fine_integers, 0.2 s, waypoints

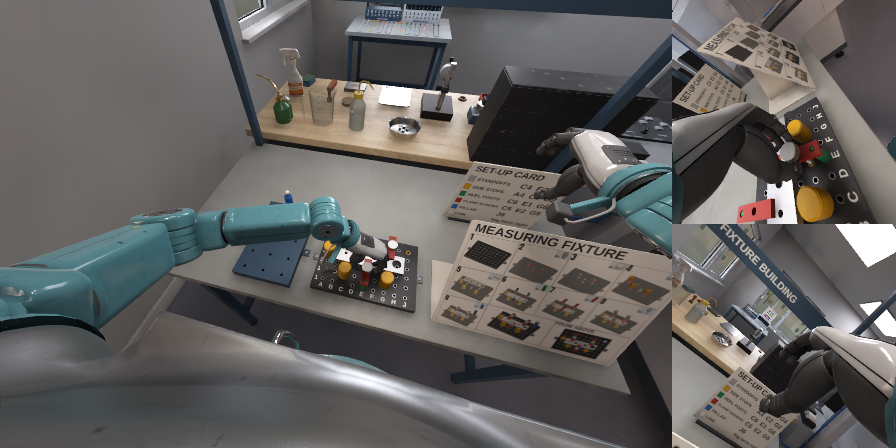R 502 -269 384, 56 0 -83, 83 0 56, 65, tips 15 6 125, 24 87 125, 7 87 126. L 381 6 101, -1 1 -100, -31 95 1, 33, tips 15 -23 124, 24 -70 125, 6 -71 125. Base. Head 14 53. Camera 97 18 660, 58 15 -80, 25 -97 0
50164,-26857,38434,18813,18810,5765,6540,1501,630,12456,2418,8650,12547,661,8691,12559,38051,576,10121,4861,-30969,-187,3266,1502,-2273,12440,2368,-7017,12488,610,-7059,12516,0,0,0,2495,9330

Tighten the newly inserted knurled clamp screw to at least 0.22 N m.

50147,-26886,38445,18816,18800,5759,6599,1506,639,12458,2415,8631,12546,658,8710,12562,37992,440,10121,11856,-29094,-35,3230,1483,-2261,12440,2367,-6981,12486,609,-7110,12512,2,5,-2,2491,9329
